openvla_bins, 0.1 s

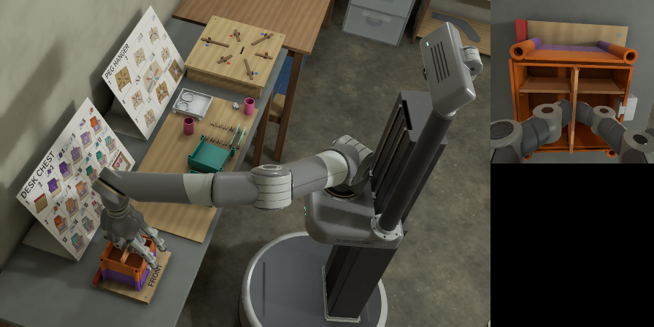R -338 238 1673, -2 66 75, 96 23 -18, 0, tips 0 -10 174, 30 94 177, 0 9 177, -30 95 176. Base. Camera 1608, 9 -63 -77

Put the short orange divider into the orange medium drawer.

128 129 130 128 128 128 0 128 128 128 128 128 128 128 128 128 128 128 128 128 128 128
